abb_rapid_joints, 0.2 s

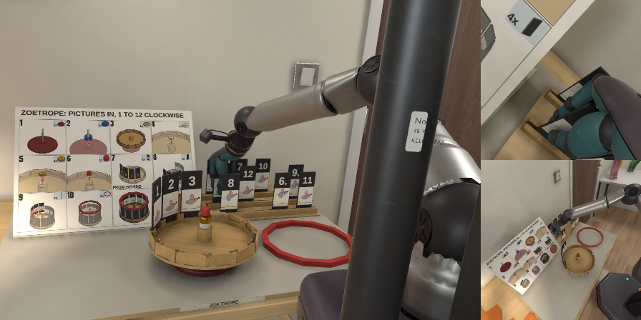R joints -1 64 44 63 -62 33 31, 709 288 72, 0 0 -100, 90 43 0, 0, tips 15 38 125, 22 53 127, 4 52 125, -13 49 122, -28 49 110. Torso joints 667. Base. Camera -407 314 460, 96 -7 -26, -5 -100 8
MoveAbsJ [-0.5,64.2,44.5,63.5,-62.3,33.4,30.7], vmax, fine, tool0;
g_MoveTo 0.3;
Set_thumb [15.1,37.6,124.9];
Set_index [21.5,53.4,126.5];
Set_middle [4.0,52.4,124.8];
Set_ring [-12.7,48.8,122.4];
Set_little [-27.8,48.7,109.6];
Set_torso [666.9];
Set_base [0.0,0.0,0.0];

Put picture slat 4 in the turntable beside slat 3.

MoveAbsJ [0.5,60.4,47.6,62.4,-58.6,38.5,26.9], vmax, fine, tool0;
g_MoveTo 0.0;
Set_thumb [15.8,46.8,121.7];
Set_index [21.1,46.6,124.0];
Set_middle [4.0,51.8,124.6];
Set_ring [-12.0,47.1,122.0];
Set_little [-27.6,49.5,109.6];
